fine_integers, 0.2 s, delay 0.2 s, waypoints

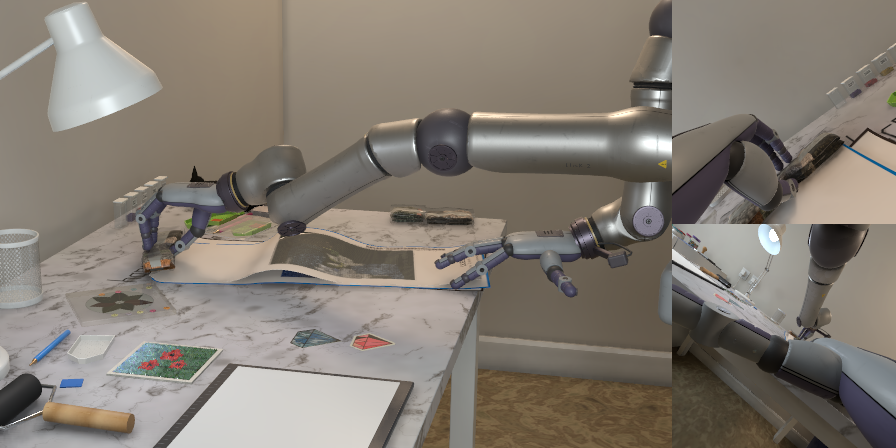R 335 278 714, 35 31 -88, 66 59 47, 106, tips 134 1 35, 30 126 132, 6 158 122, -21 151 116. L 809 558 767, 41 25 -88, -74 -47 -48, 22, tips 17 -33 136, 24 -73 138, 5 -71 138, -13 -67 134. Camera -645 1591 1284, 69 -68 -26, -70 -71 0
33532,27833,71421,11781,26227,6546,10560,13406,99,3485,2960,12617,13250,550,15800,12238,-2114,15056,11629,80881,55778,76677,-23504,12990,-3418,2204,1671,-3342,13626,2442,-7304,13766,550,-7088,13780,-1325,-6744,13377

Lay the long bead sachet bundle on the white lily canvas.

33386,27578,70831,11761,26372,6190,10560,13406,96,3477,2838,11469,13733,550,15705,12254,-2094,15054,11633,80687,55668,76709,-23285,12494,-3601,2241,1669,-3295,13633,2434,-7310,13764,550,-7035,13703,-1334,-6750,13377
